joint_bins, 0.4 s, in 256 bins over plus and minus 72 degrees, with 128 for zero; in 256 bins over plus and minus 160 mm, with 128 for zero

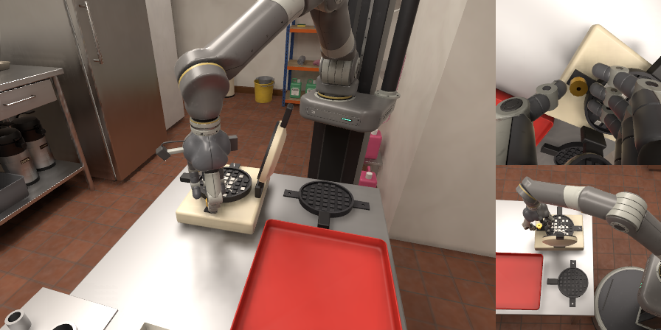R joints -10 46 -18 74 -9 74 98, 715 -26 89, -3 -4 -100, -61 -79 5, 33, tips 0 -29 176, 30 27 178, 0 27 178, -30 27 178. Torso joints 673. Base. Camera 1097 368 497, -69 -51 -51, -60 80 0

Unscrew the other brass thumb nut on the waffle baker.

127 129 125 127 131 129 140 39 128 131 128 128 125 128 128 126 128 128 125 128 128 128 128 128
